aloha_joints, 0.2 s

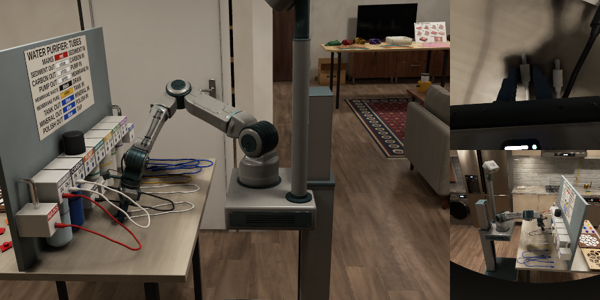R joints 35 68 69 119 -101 50 64, 551 151 15, 32 15 -93, 43 -90 1, 24. Torso joints 555. Base. Camera 22 1564 768, 10 -94 -33, -100 -9 -4
[0.611, 1.185, 1.196, 2.079, -1.761, 0.880, 1.117, 0.21, 0.555, 0.000, 0.000, 0.000]

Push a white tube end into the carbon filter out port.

[0.611, 1.186, 1.195, 2.078, -1.761, 0.880, 1.116, 0.00, 0.555, 0.000, 0.000, 0.000]
